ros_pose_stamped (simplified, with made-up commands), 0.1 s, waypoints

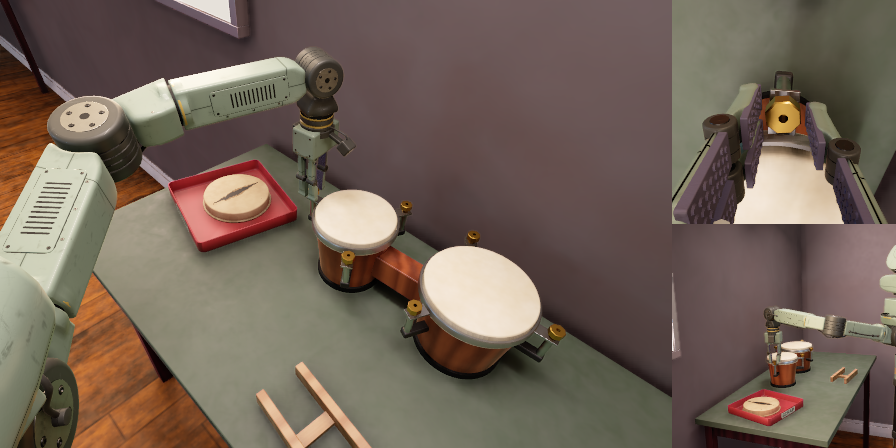R 800 -211 177, 0 0 -100, 88 -47 0, 30. Base. Camera 122 -303 697, 74 4 -68, 12 -99 7
pose: {position: {x: 0.7996, y: -0.2109, z: 0.1766}, orientation: {x: -0.858, y: -0.514, z: 0.001, w: 0.001}}
gripper: {position: 0.0296}
base: {forward: 0.0000, left: 0.0000, turn_left: 0.000}

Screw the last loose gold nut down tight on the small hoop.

pose: {position: {x: 0.7994, y: -0.2110, z: 0.1764}, orientation: {x: -0.841, y: -0.542, z: 0.000, w: 0.001}}
gripper: {position: 0.0197}
base: {forward: -0.0002, left: 0.0000, turn_left: 0.000}
